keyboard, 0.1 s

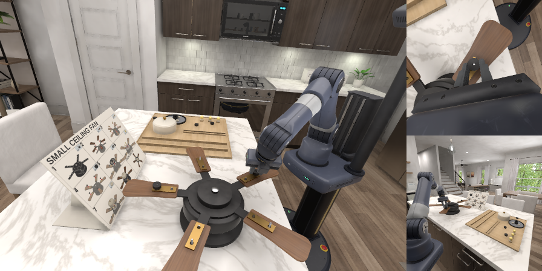R 236 467 610, 5 89 46, 99 0 -10, 26. Base. Camera 614, 3 47 88, 100 -7 0

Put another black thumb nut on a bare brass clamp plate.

> a1 e9 x10
